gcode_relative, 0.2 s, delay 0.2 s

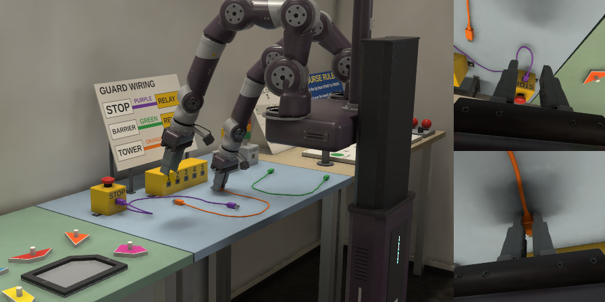R 471 -59 16, 30 0 -95, 2 100 0, 15. L 393 287 168, 33 4 -94, -14 99 0, 34. Base. Camera -800 1648 640, 57 -79 -23, -81 -59 1

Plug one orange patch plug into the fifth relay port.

T1 G91 G1 X1.8 Y-2.4 Z14.7 A0.0 B0.0 C0.0 S0.2
